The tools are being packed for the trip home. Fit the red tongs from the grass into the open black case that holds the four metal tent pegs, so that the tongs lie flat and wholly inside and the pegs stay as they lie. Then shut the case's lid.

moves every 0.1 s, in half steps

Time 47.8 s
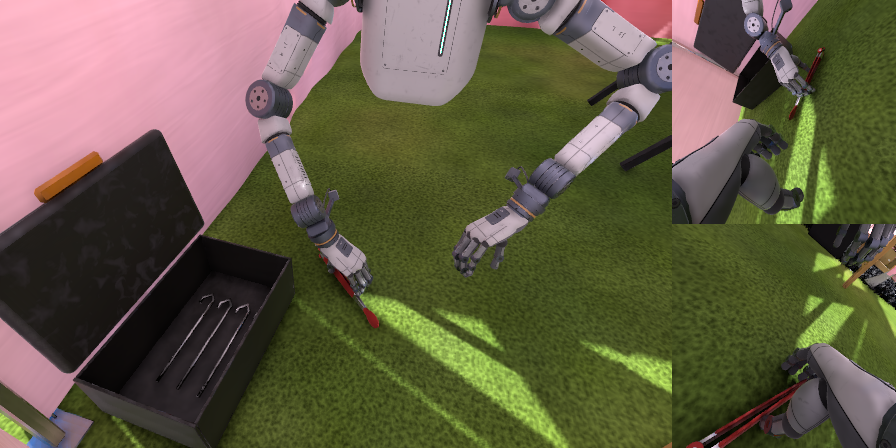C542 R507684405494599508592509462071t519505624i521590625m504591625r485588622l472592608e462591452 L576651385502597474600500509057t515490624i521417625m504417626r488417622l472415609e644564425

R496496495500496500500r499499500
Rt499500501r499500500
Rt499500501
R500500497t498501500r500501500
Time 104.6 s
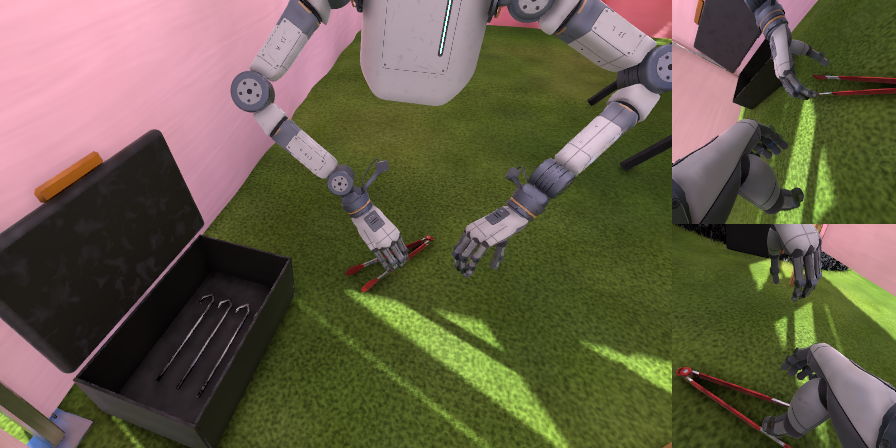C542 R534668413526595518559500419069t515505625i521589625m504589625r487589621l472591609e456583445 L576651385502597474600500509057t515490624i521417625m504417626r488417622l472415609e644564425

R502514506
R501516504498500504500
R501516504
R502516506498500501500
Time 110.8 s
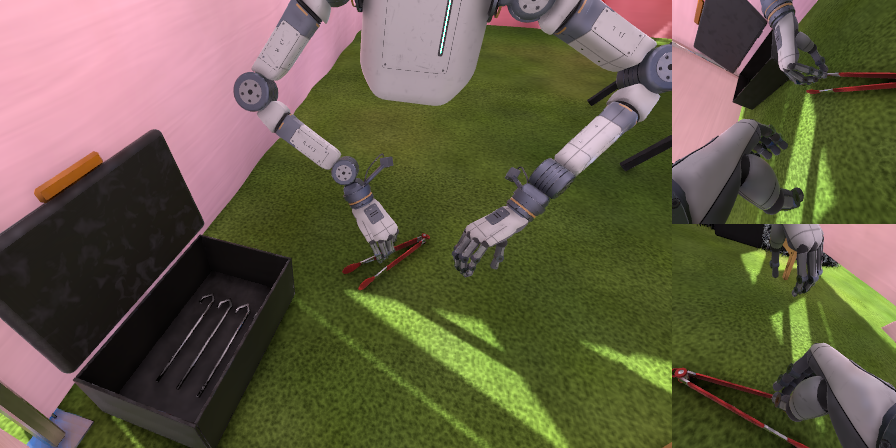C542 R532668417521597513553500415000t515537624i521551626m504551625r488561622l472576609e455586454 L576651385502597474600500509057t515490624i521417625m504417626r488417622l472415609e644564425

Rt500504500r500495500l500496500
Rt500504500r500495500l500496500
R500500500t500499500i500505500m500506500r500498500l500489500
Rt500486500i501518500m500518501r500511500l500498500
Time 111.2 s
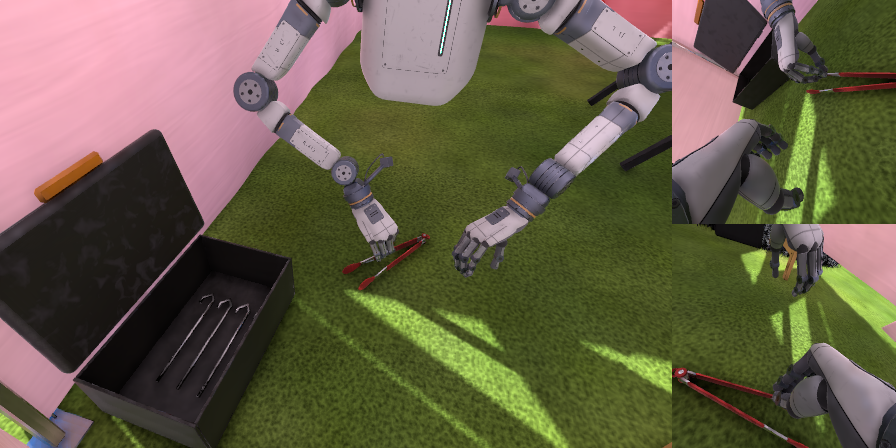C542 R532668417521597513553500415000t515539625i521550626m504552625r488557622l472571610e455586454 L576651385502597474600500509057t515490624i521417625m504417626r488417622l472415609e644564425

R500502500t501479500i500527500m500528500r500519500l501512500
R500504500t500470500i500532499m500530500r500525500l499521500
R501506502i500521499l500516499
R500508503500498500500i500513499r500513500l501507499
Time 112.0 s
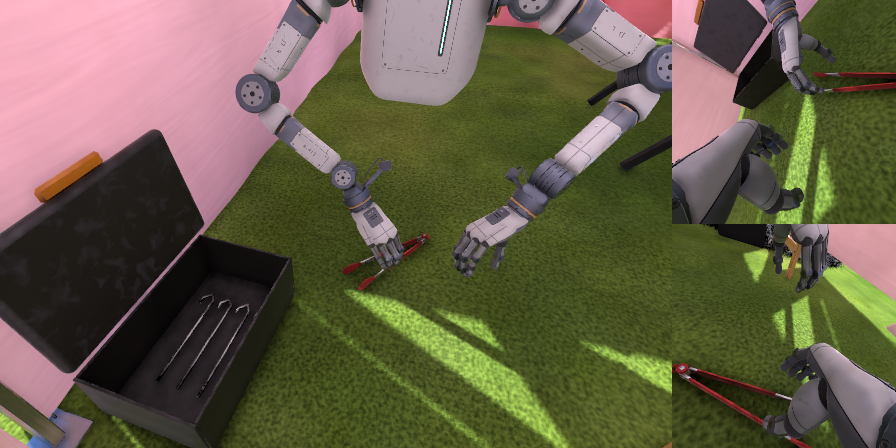C542 R532671417521597514554500416066t515506625i521588625m504587625r488587622l472590609e456587454 L576651385502597474600500509057t515490624i521417625m504417626r488417622l472415609e644564425

R500510503
R500510503502498499500
R500508500
R500508500
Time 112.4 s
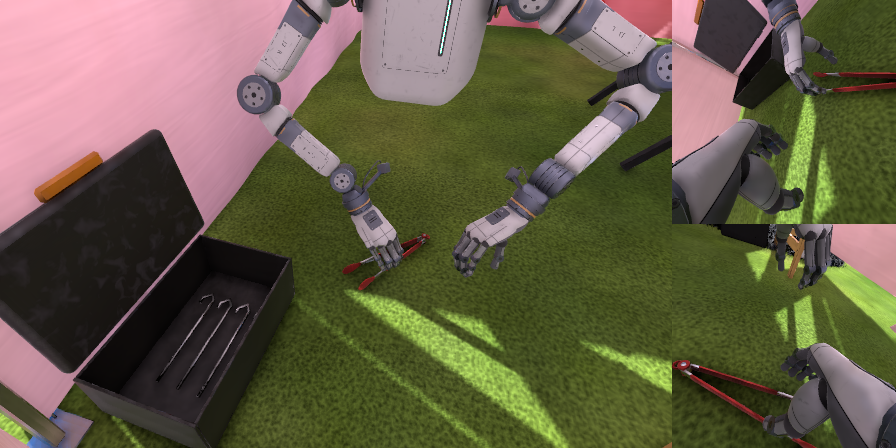C542 R532673417521597515555500417066t515506625i521588625m504587625r488587622l472590609e457588453 L576651385502597474600500509057t515490624i521417625m504417626r488417622l472415609e644564425

R501510502499498498500
R500510503
R500508503
R500508500502498499500
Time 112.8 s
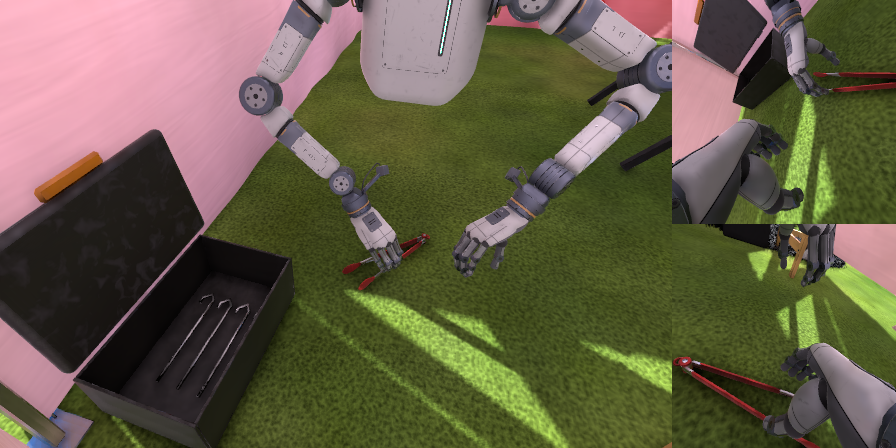C542 R532675418522596515556500417066t515506625i521588625m504587625r488587622l472590609e458588454 L576651385502597474600500509057t515490624i521417625m504417626r488417622l472415609e644564425

R500508500
R500508500
R500510503
R500512503500498500500
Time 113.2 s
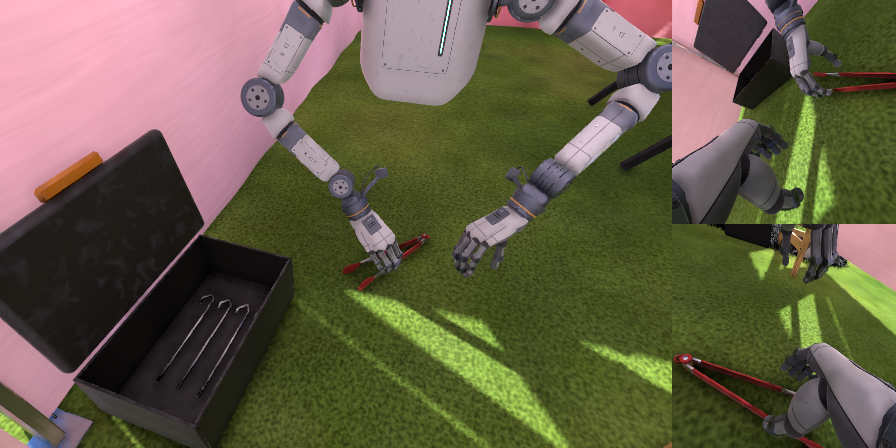C542 R532677418522596515557500418066t515506625i521588625m504587625r488587622l472590609e459589453 L576651385502597474600500509057t515490624i521417625m504417626r488417622l472415609e644564425

R501514502
R500518500
R500524500
R498526501
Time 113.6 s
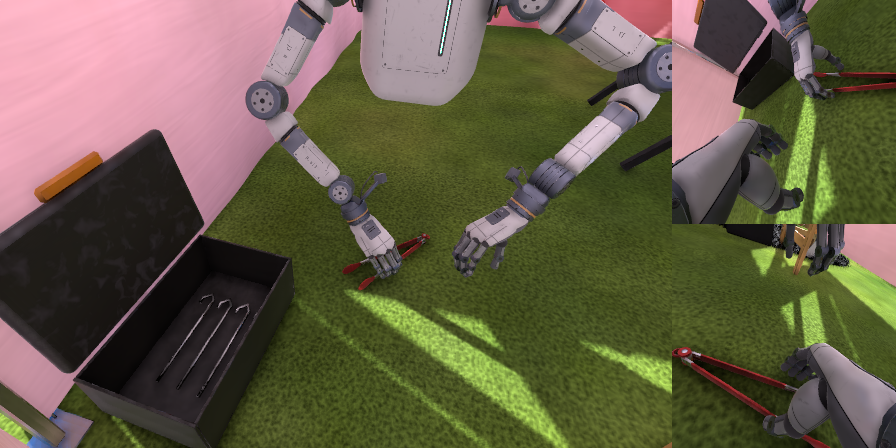C542 R532681418522596516558500418066t515506625i521588625m504587625r488587622l472590609e461590453 L576651385502597474600500509057t515490624i521417625m504417626r488417622l472415609e644564425

R500526500
R500520500
R500514500
hold
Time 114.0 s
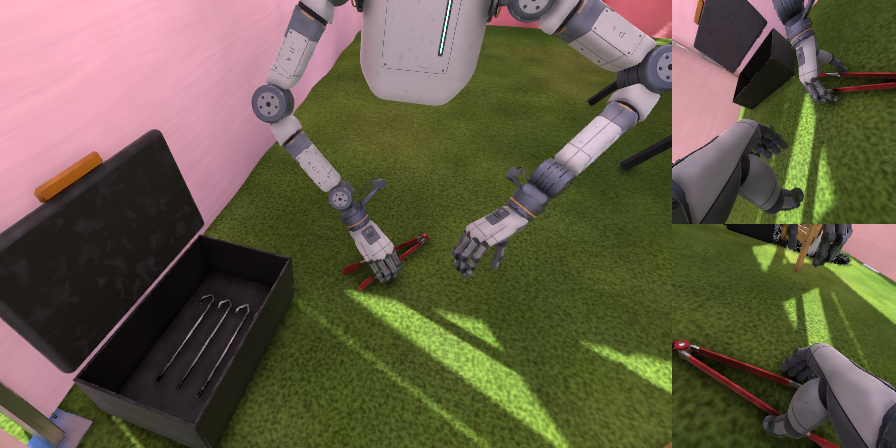C542 R532685418522596516558500418066t515506625i521588625m504587625r488587622l472590609e464592454 L576651385502597474600500509057t515490624i521417625m504417626r488417622l472415609e644564425

hold
R500500500
hold
Rt500503500i500496500m500496500r500497500l500498500
Rt500504500i500494500m500495500r500495500l500496500
Rt500504500m500495500l500496500
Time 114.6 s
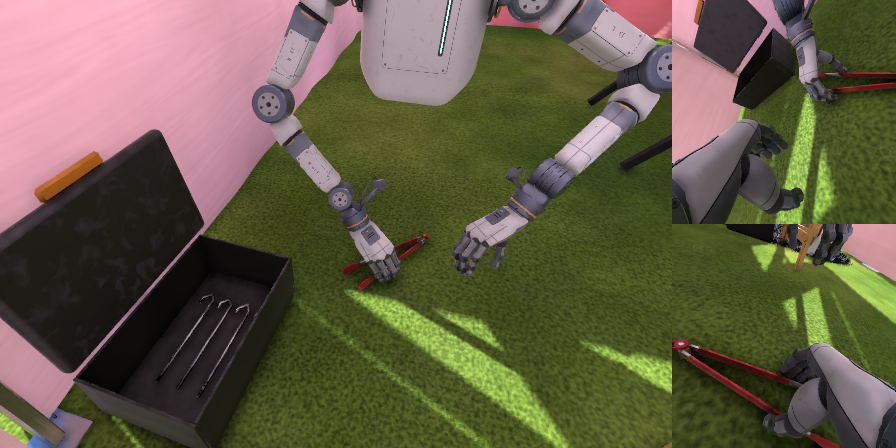C542 R532685418522596516558500418060t515508625i521583625m504583625r488584622l473587609e465593454 L576651385502597474600500509057t515490624i521417625m504417626r488417622l472415609e644564425

Rt500504500i500495500m500495500r500495500l500495500
Rt500499500i500495500m500495500r500495500l500495500
Ri500495500m500495500r500495500l500495500
Ri500495500m500495500r500495500l500495500
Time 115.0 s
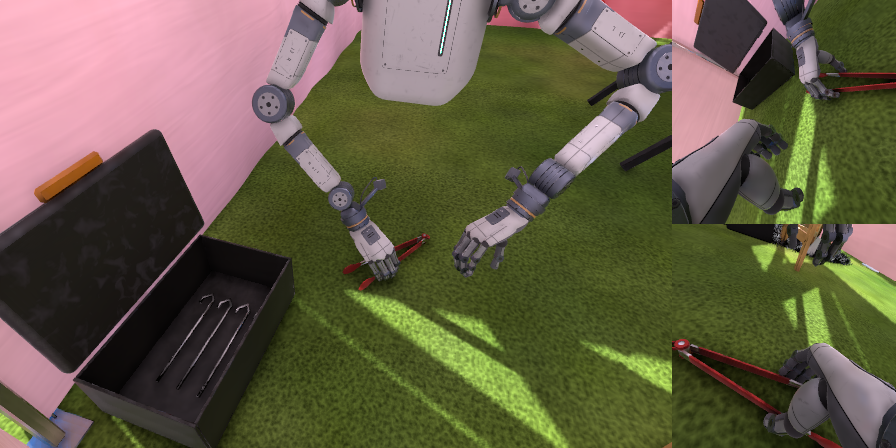C542 R532685418522596516558500418054t515508625i521578625m504577625r488578622l473580609e464593454 L576651385502597474600500509057t515490624i521417625m504417626r488417622l472415609e644564425

Ri500495500m500495500r500495500l500495500
Ri500495500m500495500r500495500l500495500
Ri500496500m500495500r500500499l500495500
Ri500496500m500495500r500501500l500495500
Ri500496500m500499500l500499500
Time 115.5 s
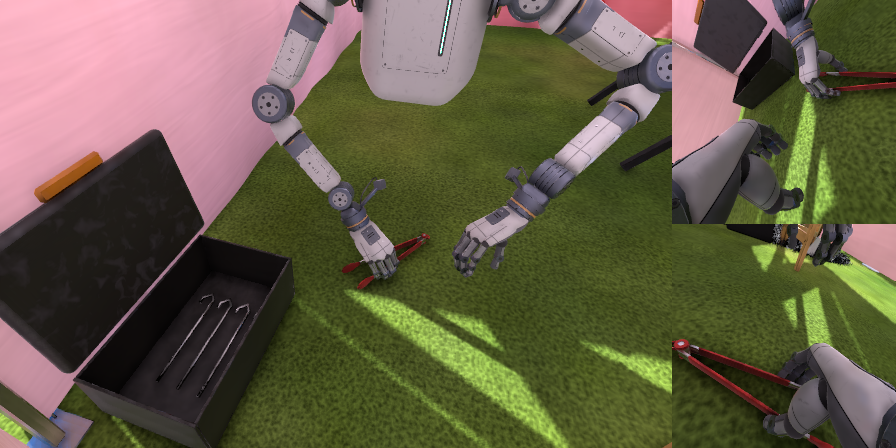C542 R532685418522596516558500418050t515507625i521572625m504572626r488575621l472575609e464593454 L576651385502597474600500509057t515490624i521417625m504417626r488417622l472415609e644564425

Ri500496500l500501500
Ri500496500
Rt500505500i500499500m500498499r500499500l501500500
Rt501518498i500493498m500494498r500497499l500499500
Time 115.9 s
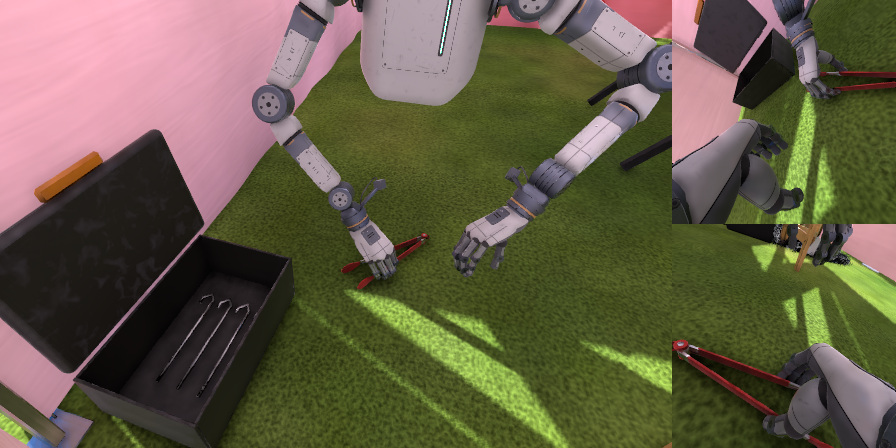C542 R532685418522596516558500418049t515506625i521569626m504571626r488576622l472575609e464593454 L576651385502597474600500509057t515490624i521417625m504417626r488417622l472415609e644564425

Rt502531495i499487496m500491497r500496499
Rt502533494i499484495m500490497r500495499l500499500
Rt502522495i499486495m500494498l500498500
Rt502516496i499481494m500490499r500497500
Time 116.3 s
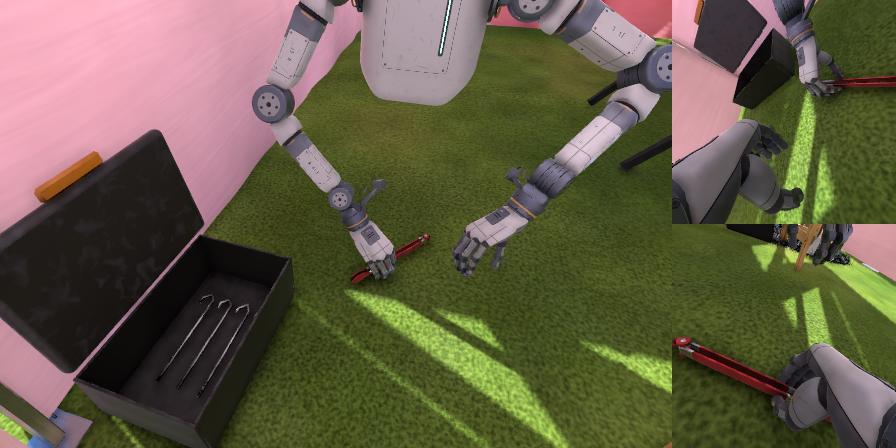C542 R532685418522596516558500418011t515534621i520558622m504561622r488571621l472573609e465593454 L576651385502597474600500509057t515490624i521417625m504417626r488417622l472415609e644564425

Rt502512497i500483495m501491499r500497500
Rt501506499i500487497m500493500r500498500l500499500
Rt501504500i500489498m500496501
Rt501510497i499490497m500496500r500499500l500499500
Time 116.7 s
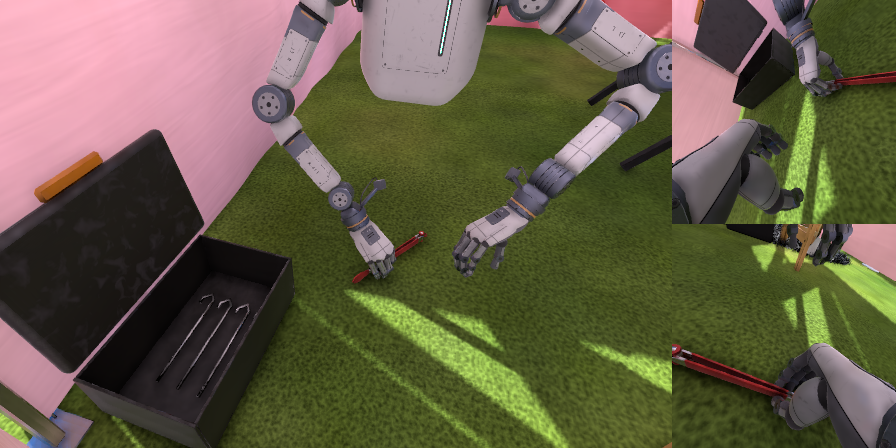C542 R532685418522596516558500418007t515531623i521552623m504555623r488568621l472572609e465593454 L576651385502597474600500509057t515490624i521417625m504417626r488417622l472415609e644564425

Rl500499500
Rt502516495i499488496m500494498r500499500
R500500500500502500500r500499500l500499500
R500500500500504500500t502516495m500493498r500499500l500499500
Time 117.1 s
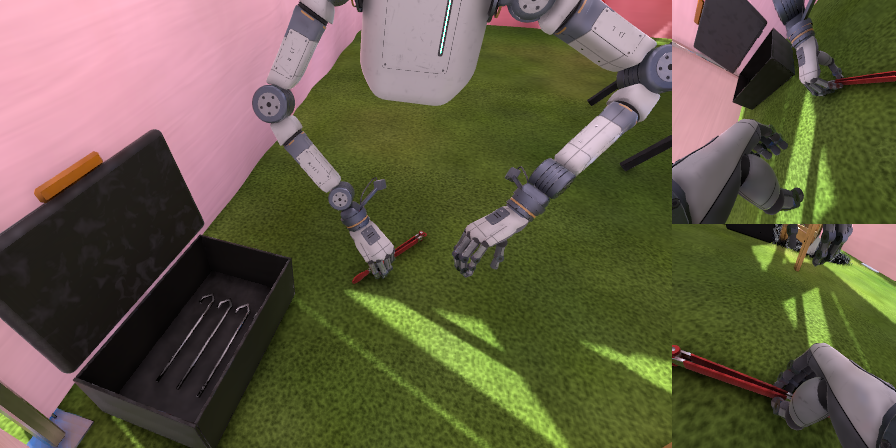C542 R532685418522596515557500418006t515530623i521550624m504553624r488567621l472571609e465593454 L576651385502597474600500509057t515490624i521417625m504417626r488417622l472415609e644564425

R498500501500504500500t503518495i498487495m501493498
R498500501500504500500m501492497r500499500l500499500
R500500500500506500500t503519494i499487495m501492497l500499500
hold
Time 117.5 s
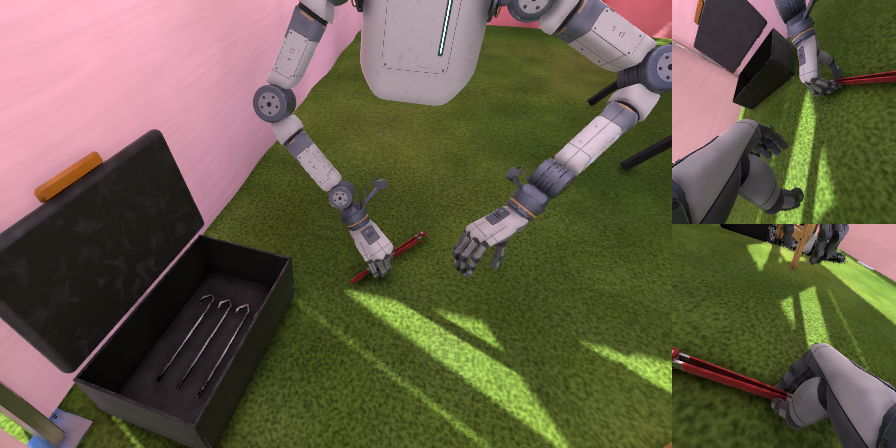C542 R532685418523596515554500416006t514530624i518550625m504551625r488566621l472570609e465593456 L576651385502597474600500509057t515490624i521417625m504417626r488417622l472415609e644564425

R499500498500504500500t504523492i501486494m501491496r500499500l500498500
R498500501500504500500t504520494i500487495m501492496
R498500501500504500500i499488495
R500500500500504500500m500492495r500499500l500498500
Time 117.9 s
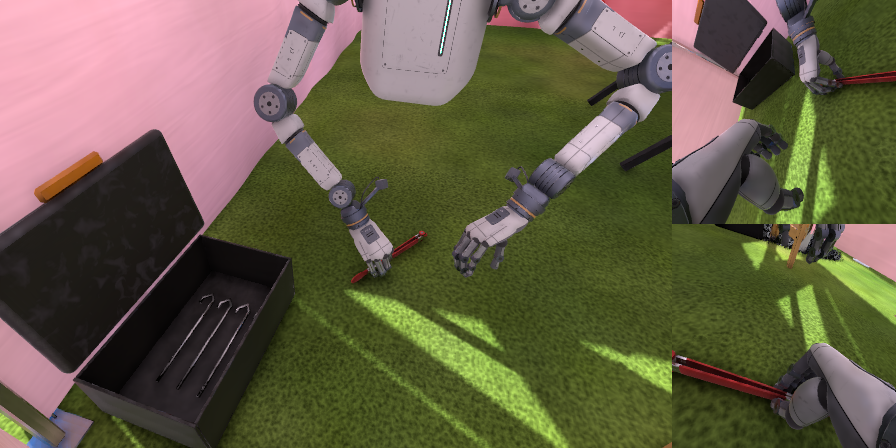C542 R532685419524596514552500414006t514529624i519549625m505551625r488565621l472568609e465594458 L576651385502597474600500509057t515490624i521417625m504417626r488417622l472415609e644564425

R500502500500506500500
hold
R501500502500502500500t504522493m500491495r500499500l501498500
Rt505526491i499487493m500490494
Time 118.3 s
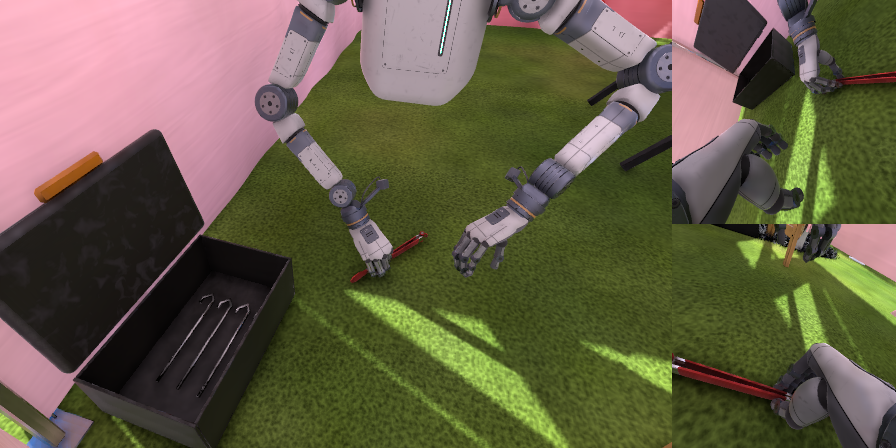C542 R532685418524596513549500413006t514529624i520549625m504551625r488564621l472566609e465594459 L576651385502597474600500509057t515490624i521417625m504417626r488417622l472415609e644564425

Rt505528489i499485492m501489493r500498500l500498500
Rt505530488r500498500l500498500
Rt505529489i495489495
R502500499500502500500t504521493i497491496m501491495
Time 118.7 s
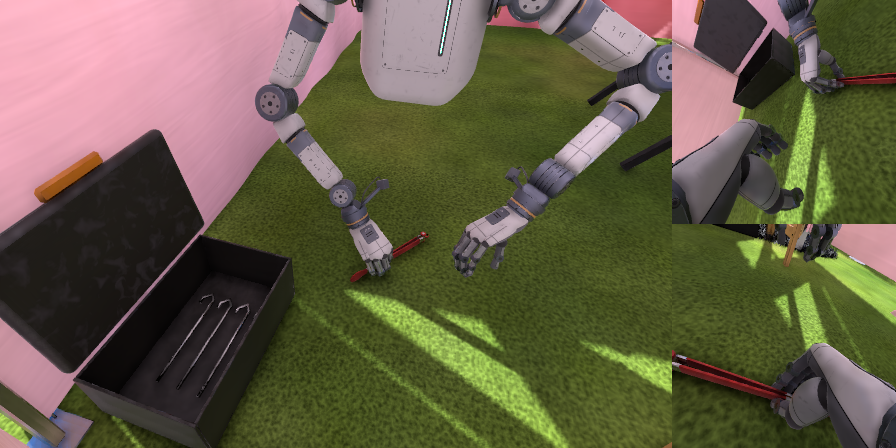C542 R532685419524596513549500413005t514530624i524549625m505551624r488562621l473564609e466594460 L576651385502597474600500509057t515490624i521417625m504417626r488417622l472415609e644564425

R505500496500504500500t504520494r500499500l500499500
R507498492500508500500i495490495m500490494l500499500
R512498486500516500500t504522493i496489495m499489494
R520498483500524500500r500499500l500499500
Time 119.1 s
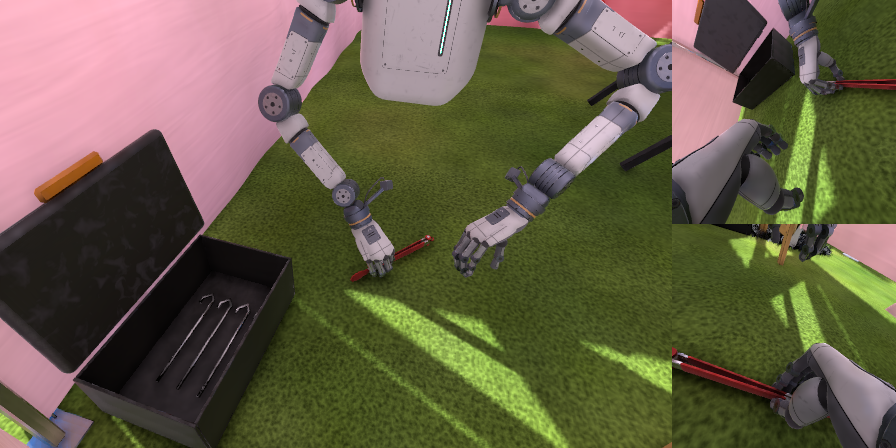C542 R534685417525596512543500410006t515529624i522549625m505551624r488561621l473563609e468596462 L576651385502597474600500509057t515490624i521417625m504417626r488417622l472415609e644564425

R523498481500530500500l500499500
R522494479500532500500t505525491i500486493r500498500l500498500
R520486480500530500500t504528489i501483492
R514476485498524501500m503491494r500498500
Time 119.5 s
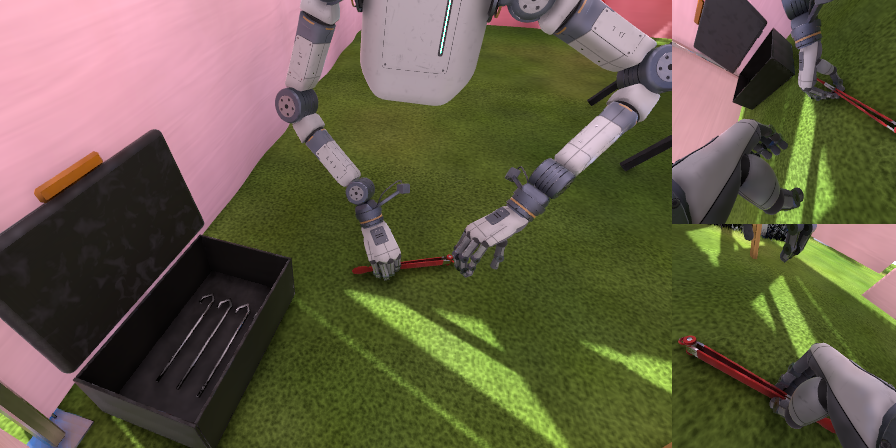C542 R539684412527596506523500403005t516530624i519550625m502548624r487560621l473561609e477600469 L576651385502597474600500509057t515490624i521417625m504417626r488417622l472415609e644564425

R507462490500518500500l500498500e502500516
R500452493500512500500t503528489i500482491m503491494r501497499e483494510
R495448496500510500500t501528489i500481491e479492513
R493450500500510500500l500498500e483494517
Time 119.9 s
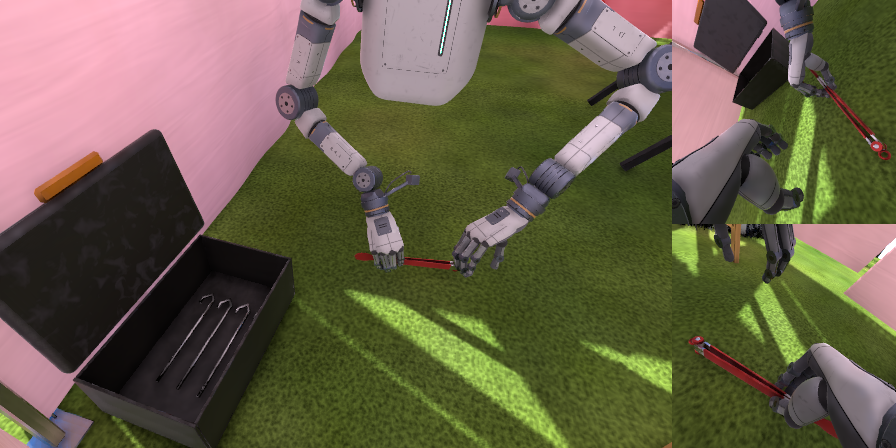C542 R539674410527596503512500401004t517530624i521550625m502548623r488557620l472559609e475599473 L576651385502597474600500509057t515490624i521417625m504417626r488417622l472415609e644564425

R493460500500510500500e488494514
R494472499i497483492
R497486500500502500500l500498499
hold
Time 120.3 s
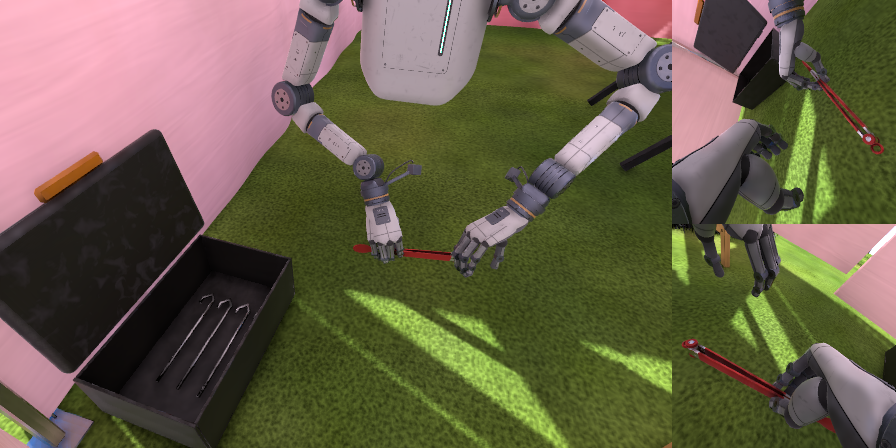C542 R538668410527596502507500400004t517530624i523550625m503548623r488557620l472557609e473598475 L576651385502597474600500509057t515490624i521417625m504417626r488417622l472415609e644564425

R500498500
Rt500529489m503490494
hold
R492494499500504500500
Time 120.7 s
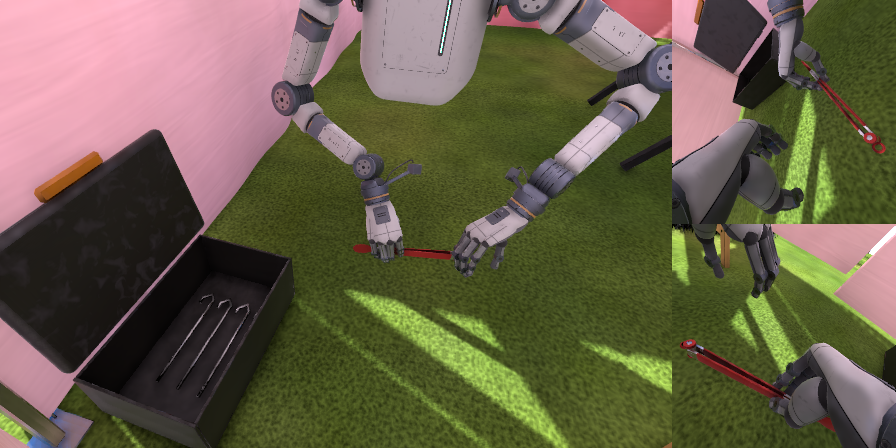C542 R538668410527596502507500400004t517529624i523549625m502548623r488557620l472556608e473598475 L576651385502597474600500509057t515490624i521417625m504417626r488417622l472415609e644564425

R482484499500508500500
R467466499500516500500
R450450497500522497500
R436440495500528497500t499529488m503489493
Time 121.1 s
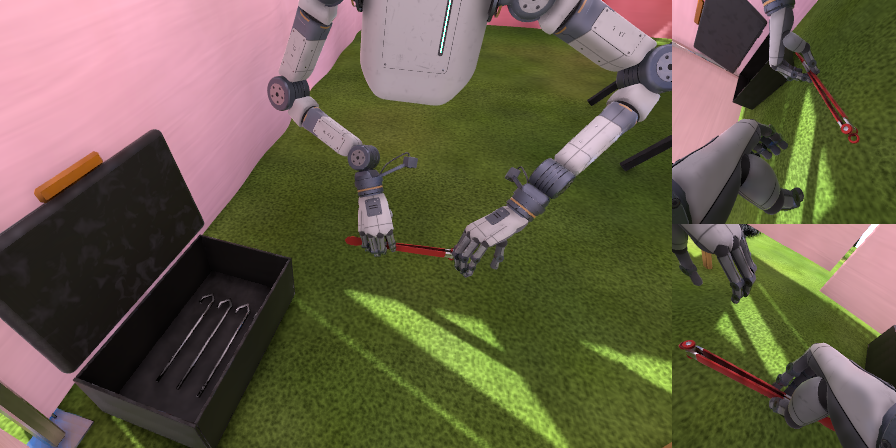C542 R531661410528596499496500400004t516529624i523549625m502548623r488557620l472556608e469596479 L576651385502597474600500509057t515490624i521417625m504417626r488417622l472415609e644564425

R429436495499532498500
R425438493499534498500
R425448489500534497500e467478517
R424460481502534499500
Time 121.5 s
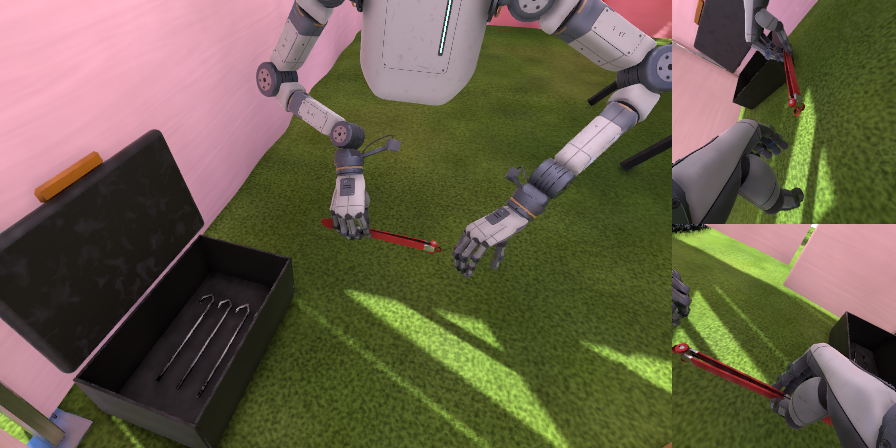C542 R515648408529595491471500404005t516529624i523549625m504548623r488557620l472556608e462591486 L576651385502597474600500509057t515490624i521417625m504417626r488417622l472415609e644564425

R422468475500536500500
R421472474499538498500
R424476474499536498500
R423478472499536498500
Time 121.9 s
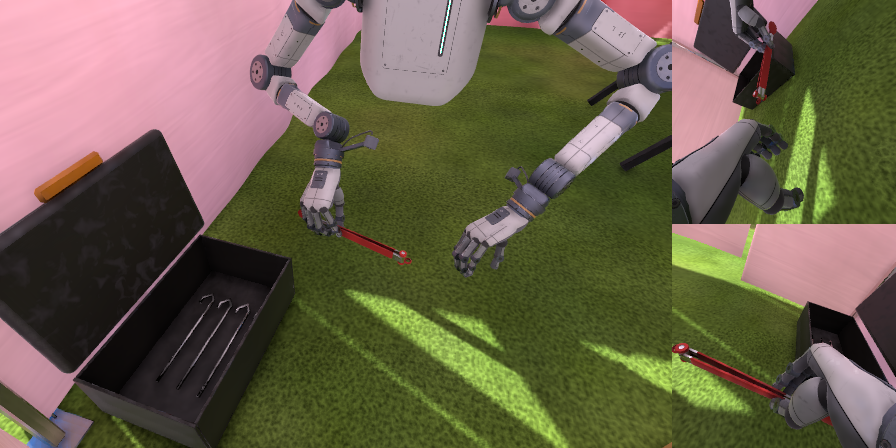C542 R500642403527595485449500414005t516529624i523549625m504548623r488557620l472556608e459588487 L576651385502597474600500509057t515490624i521417625m504417626r488417622l472415609e644564425

R421478471499538498500
R421482466499538498500e492498486
R418486463497536500500e493500478
R414490457497536500500e497506472
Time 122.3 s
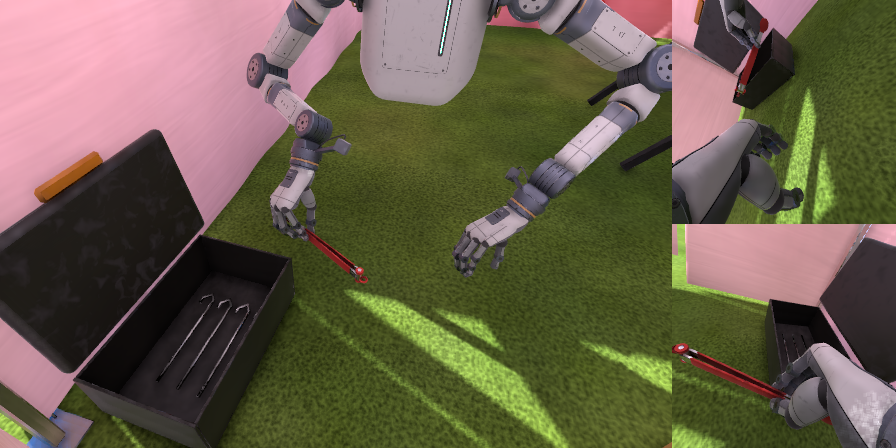C542 R480638395522595476425500433005t515529624i523549625m504549623r488557620l472556608e457588484 L576651385502597474600500509057t515490624i521417625m504417626r488417622l472415609e644564425

R412496451499536498500t501529489m501487492e503510463
R412498448500536500500e505512456
R411500446498536501500e506512451
R410500445497536500500e507510445
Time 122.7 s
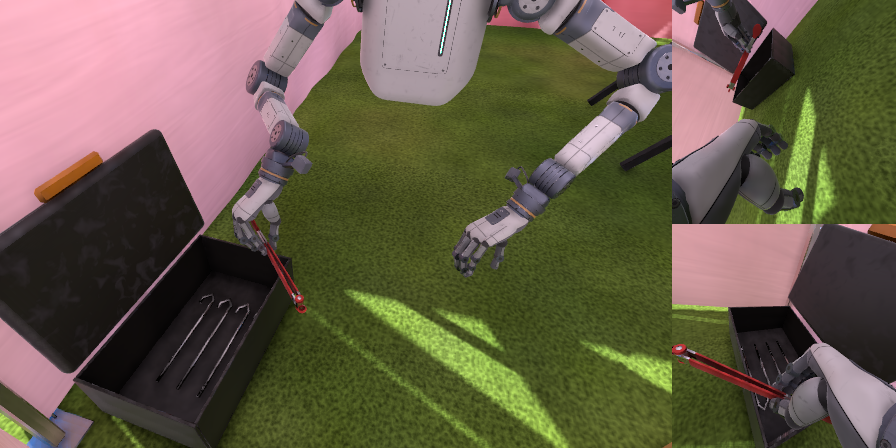C542 R460638383515594470410500456005t516529624i523548625m505549623r488557620l472556608e458590475 L576651385502597474600500509057t515490624i521417625m504417626r488417622l472415609e644564425

R414500447497534500500e507508442
R416500450497534500500e508504440
R424500454497530500500
R441500464498524501500
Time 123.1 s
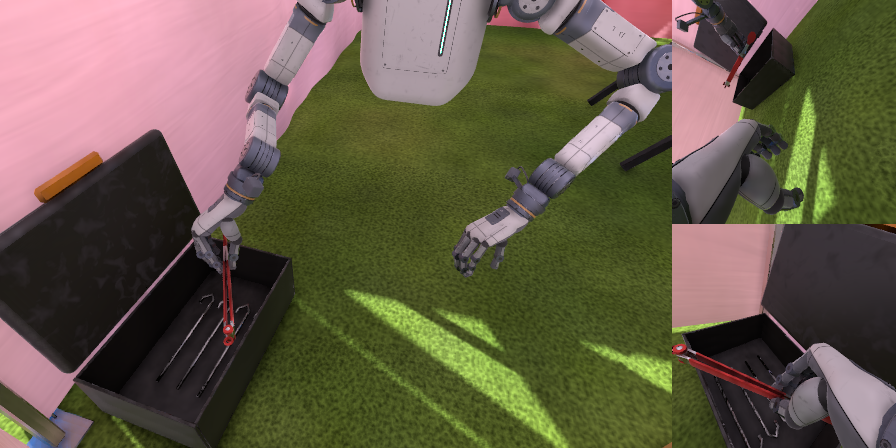C542 R442638372508594466402501479005t516529624i523548625m505549623r488557620l472556608e459591462 L576651385502597474600500509057t515490624i521417625m504417626r488417622l472415609e644564425

R463500477500516500500
R479498488500508500500
hold
R500500500
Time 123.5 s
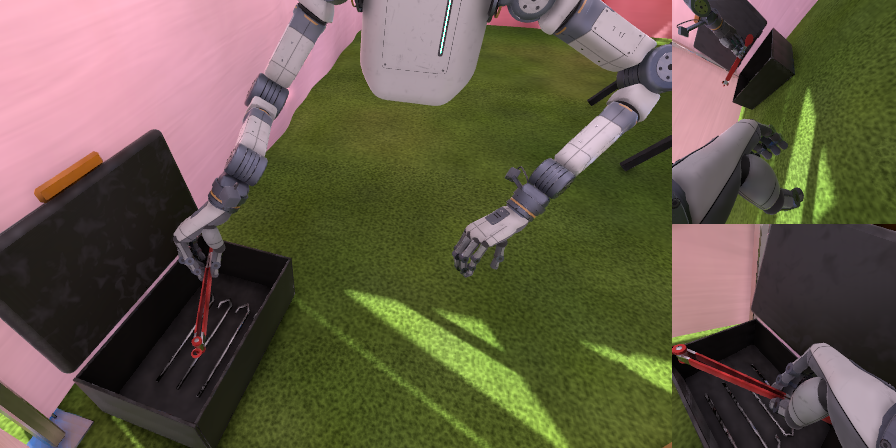C542 R437638369505594466401501487005t516529624i523548625m505549623r488557620l472556608e460591457 L576651385502597474600500509057t515490624i521417625m504417626r488417622l472415609e644564425

R501500502498500501500
hold
R500500500
R500508500
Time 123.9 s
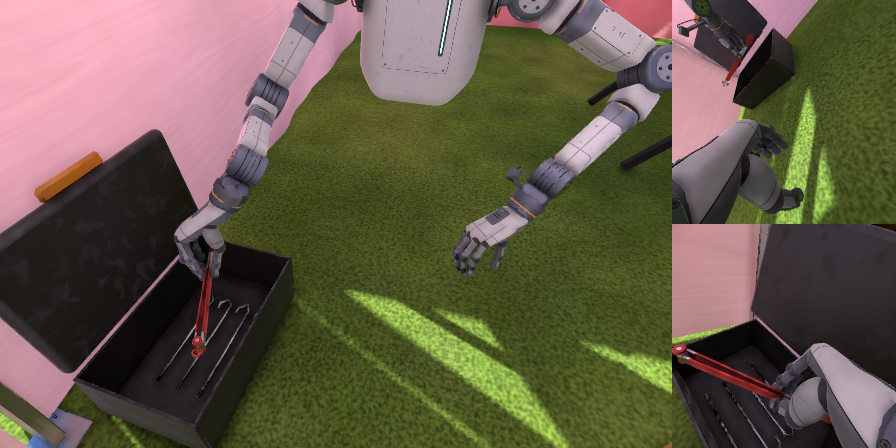C542 R437638369505594465401500487005t516529624i523548625m505549623r488557620l472556608e460591458 L576651385502597474600500509057t515490624i521417625m504417626r488417622l472415609e644564425

R501518502503502500500
R501536504503504500500
R499552506503506500500
R499568508503506500500
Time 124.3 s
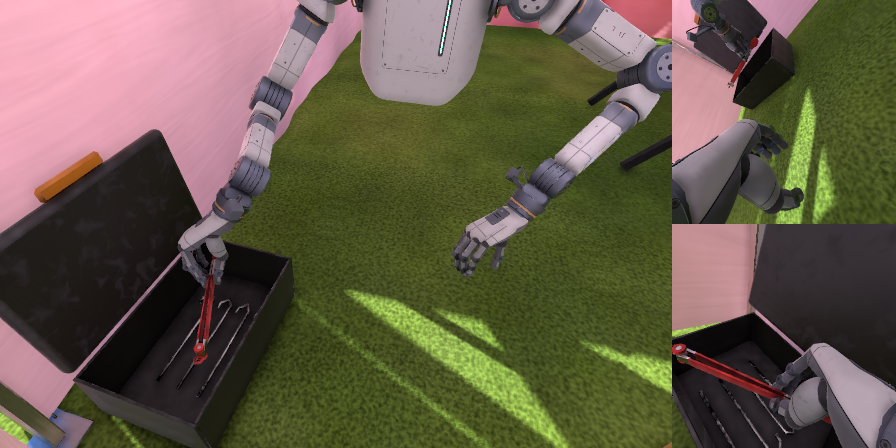C542 R437646370504594467401500489005t516529624i523548625m505549623r488557620l472556608e463592457 L576651385502597474600500509057t515490624i521417625m504417626r488417622l472415609e644564425

R499572508503506500500
R498578511503506500500
R498578511503504500500
R498574511
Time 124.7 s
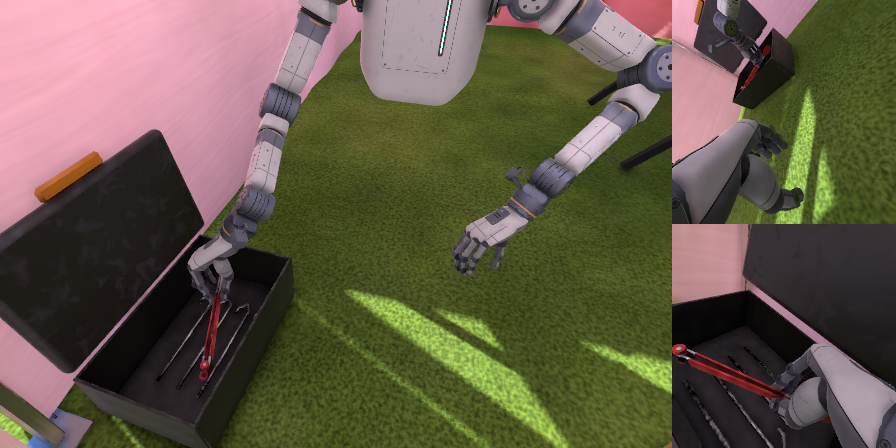C542 R436663372502595469400500493005t516529624i523548625m505549623r488557620l472556608e468594453 L576651385502597474600500509057t515490624i521417625m504417626r488417622l472415609e644564425

R498570511
R499558508t502529489i497485493m500487491
R499550506
R500536503
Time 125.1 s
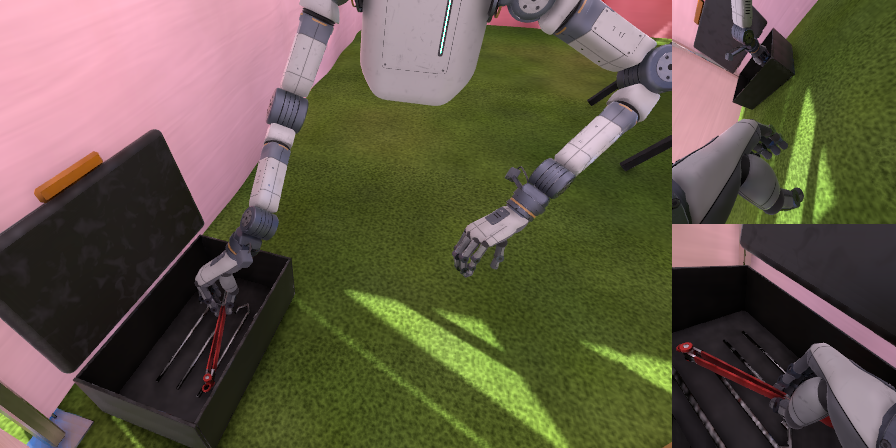C542 R436675373502595469400500493005t516529624i520549625m505548623r488557620l472556608e473594446 L576651385502597474600500509057t515490624i521417625m504417626r488417622l472415609e644564425

R500526503
R500516500
R500512500
hold
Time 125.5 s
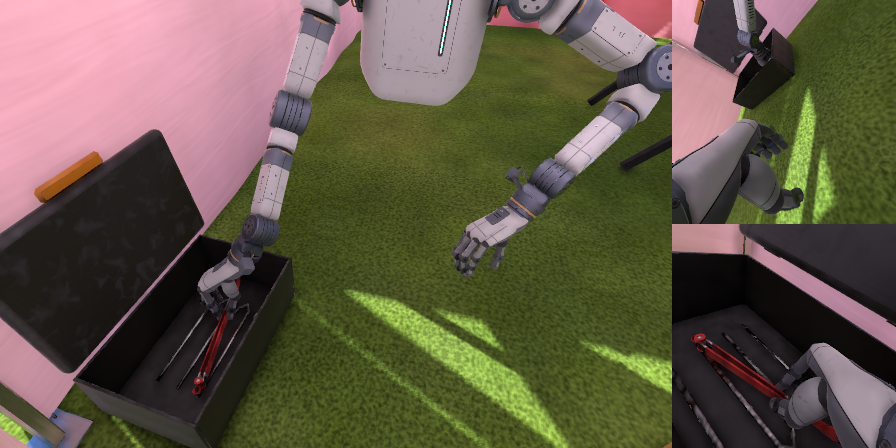C542 R436680374502595469400500493004t516529624i518550625m504547622r488557620l472556608e475593442 L576651385502597474600500509057t515490624i521417625m504417626r488417622l472415609e644564425

hold
hold
R498502501t500518495i501489496m501493496
Rt500503499i500498499m500499499
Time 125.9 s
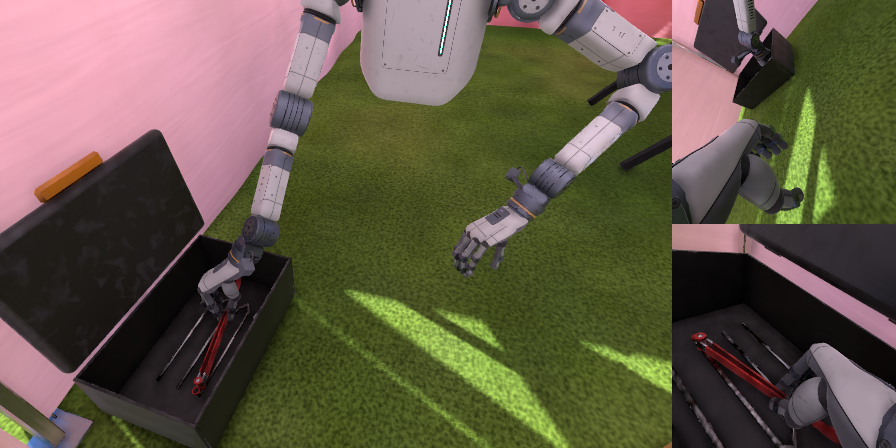C542 R436681374502595469400500493005t516528624i518549625m506547622r488557620l472556608e475593441 L576651385502597474600500509057t515490624i521417625m504417626r488417622l472415609e644564425

Rt500498500i500502500m500502500r500502500l500502500
Rt500498499i499507501m498504500r500504500l500504500
Rt500495499i499510500m499513501r500509501l500507500
Rt499486499i499531499m499526502r500516501l499517501
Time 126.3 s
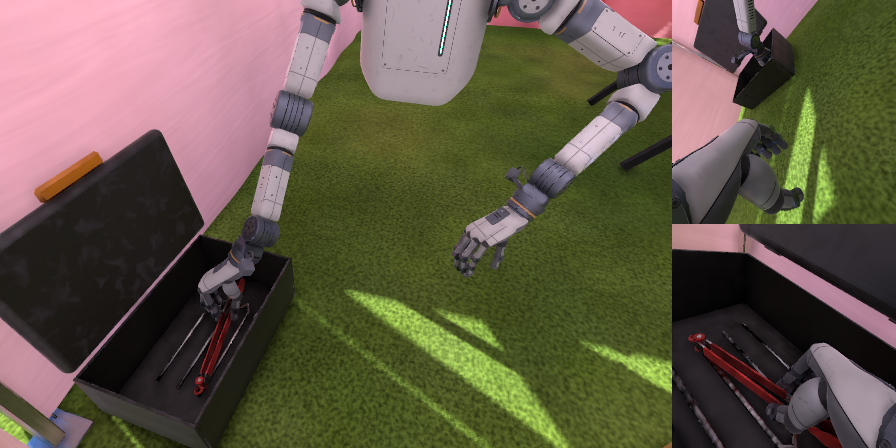C542 R436681374502595469400500493023t517519624i517557627m504556623r488563620l472561608e475593441 L576651385502597474600500509057t515490624i521417625m504417626r488417622l472415609e644564425

Rt498477498i501539495m499533501r500522502l499524502
Rt498478498i503532494m499534499l500522501
Ri502513498m499523498r499513500l501513499
Rt501502501i503498503m500505501l501506499
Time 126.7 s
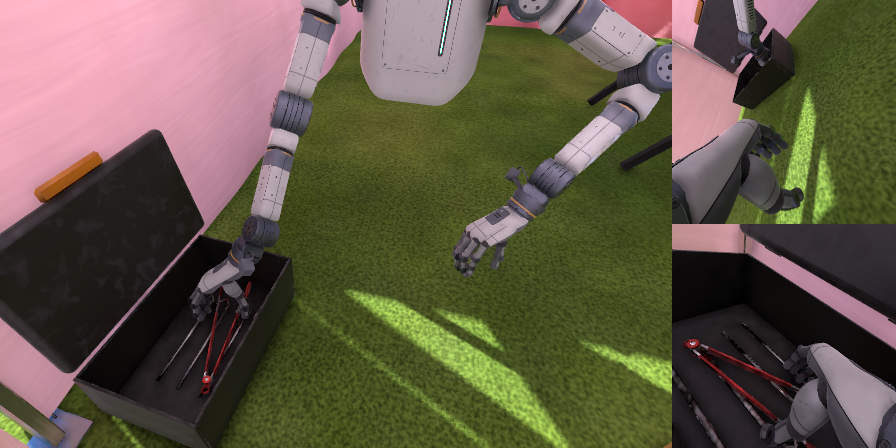C542 R436681374502595469400500493082t515496623i519591622m503594623r488584622l472586610e475593441 L576651385502597474600500509057t515490624i521417625m504417626r488417622l472415609e644564425

Rt501511502i502494504m501494502
Rt500512501r500501500
Rm500495501
Ri500499500
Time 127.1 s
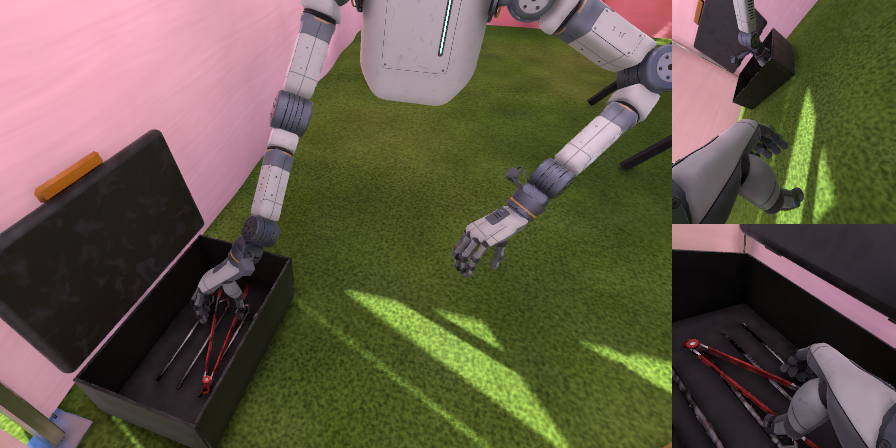C542 R436681374502595469400500493064t515507624i521586626m504586625r487586622l472588609e475593441 L576651385502597474600500509057t515490624i521417625m504417626r488417622l472415609e644564425

Rt500502500m500499500
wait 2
R500502500t500501501
hold
R500502500
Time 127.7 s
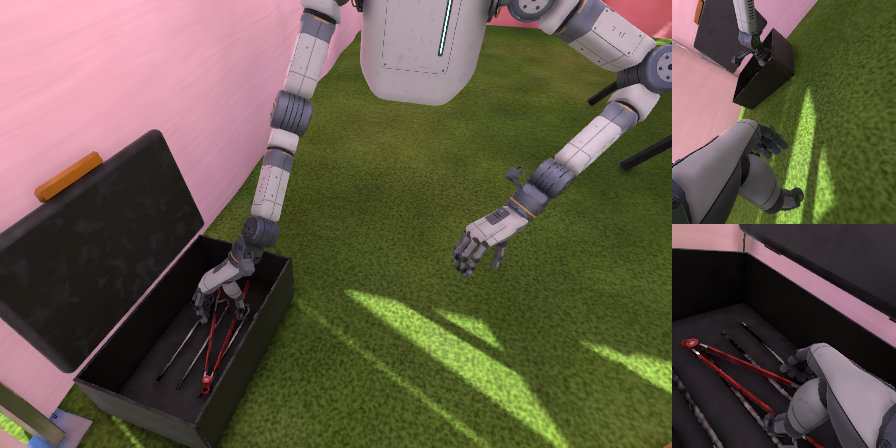C542 R436681374502595469400500493062t515508625i521586625m504585625r487586622l472588609e475593441 L576651385502597474600500509057t515490624i521417625m504417626r488417622l472415609e644564425

hold
hold
R500502500
hold
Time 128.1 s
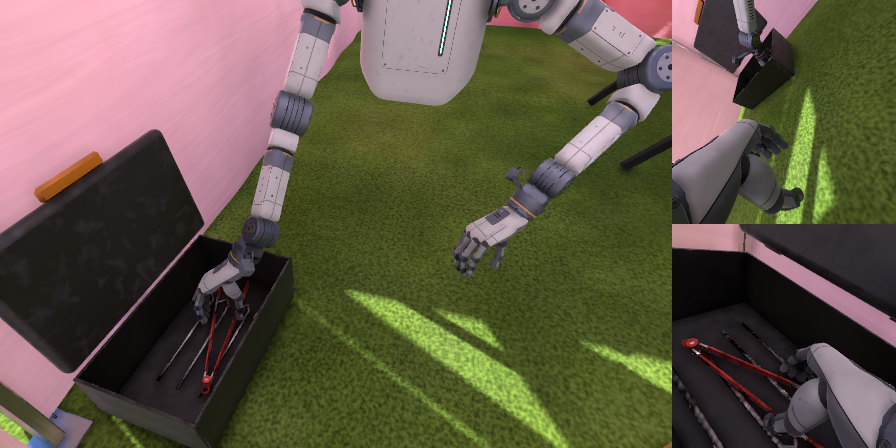C542 R436681374502595469400500493062t515508625i521586625m504585625r487586622l472588609e475592440 L576651385502597474600500509057t515490624i521417625m504417626r488417622l472415609e644564425

Rt500501499
hold
hold
Rt499501500
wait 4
R500500500
hold
Rt499500500
Rt500499500
Rt500499500
Rt501500500
hold
R500496500
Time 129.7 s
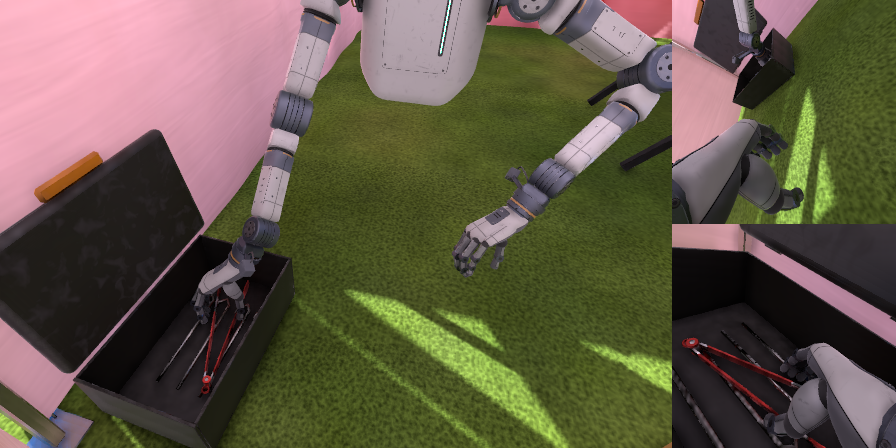C542 R436681374502595469400500493062t515508624i521586625m504585625r487586622l472588609e475592440 L576651385502597474600500509057t515490624i521417625m504417626r488417622l472415609e644564425

R500490500
R499480498
R499464498500502500500
R500444497498502501500e474508546
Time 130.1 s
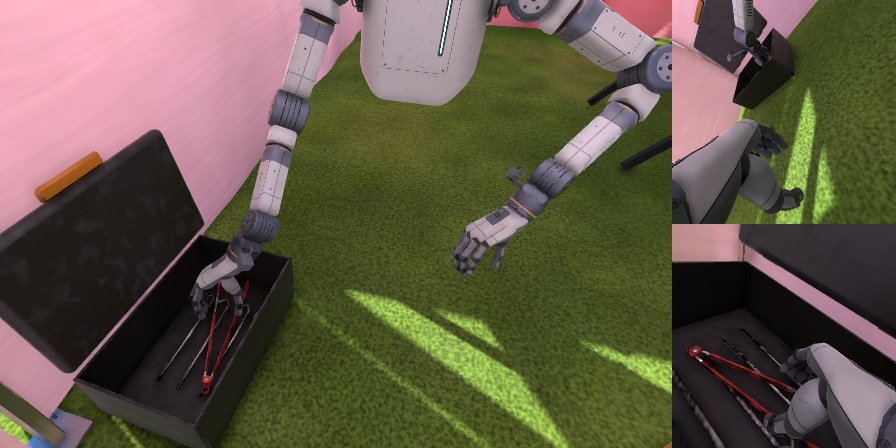C542 R436675373502595469400500494062t515508624i521586625m504585625r487586622l472588609e473594445 L576651385502597474600500509057t515490624i521417625m504417626r488417622l472415609e644564425

R502428496500502503500e472504546
R502414493501504504500t500505500i500495500m500495500r500495500l500496500e476500535
R500402490498508507500e480498527
R499394488496510508500t500505500i500495500m500495500r500495500l500496500
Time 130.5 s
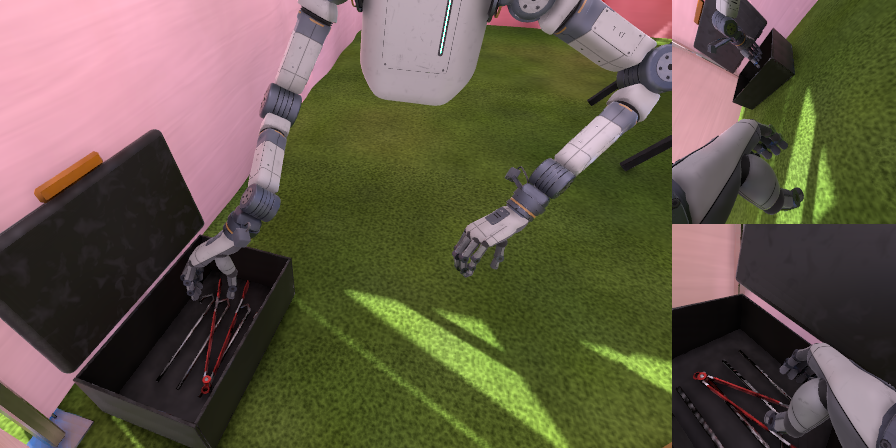C542 R436656372496595468400496498054t515512624i521581625m504581625r488582622l472584610e468594454 L576651385502597474600500509057t515490624i521417625m504417626r488417622l472415609e644564425

R497392490497512510500t500504500i500495500m500495500r500495500l500496500
R494394492497514512500t500504500i500495500m500496500r500495500
R491392492495516514500t500501500i500499500m500499500l500496500
R491390492496516515500t500510499i500495499m500498499e490488480
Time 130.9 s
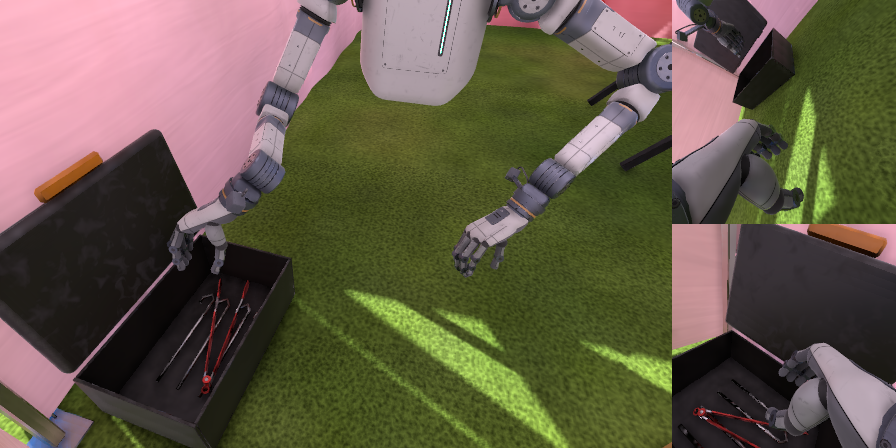C542 R434632371484593466401487510047t515516624i521577625m504577625r488577622l472580610e466593454 L576651385502597474600500509057t515490624i521417625m504417626r488417622l472415609e644564425

R492394493498516514500t500501500i500499500m500499500e488486474
R491394494498516514500t500508499i500494500m500497500e492484469
R491394494495516514500t499497501i500502501m500500501e493482463
R490392493495516514500i500502500
